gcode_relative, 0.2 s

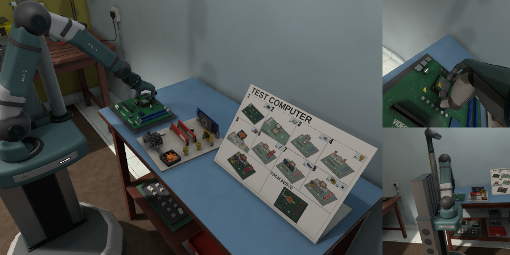R -7 527 26, -7 -3 -100, 1 100 -3, 19, tips 17 23 107, 18 70 107, 6 44 68. Base. Camera 1029 -18 735, -64 50 -59, 61 79 0

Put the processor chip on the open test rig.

G91 G1 X0.9 Y-0.4 Z-1.3 A0.0 B0.0 C0.0 S4.1
